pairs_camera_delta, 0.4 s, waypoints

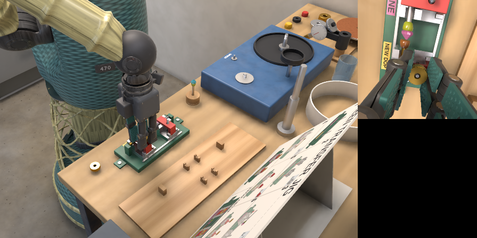R -85 39 873, 1 72 69, 66 51 -55, 20. Camera 697, 1 -73 -68

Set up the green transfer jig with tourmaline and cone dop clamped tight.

position x=+0 y=-1 z=-2 rotation rx=-0.1 ry=+7.7 rz=+7.7 grip=-9
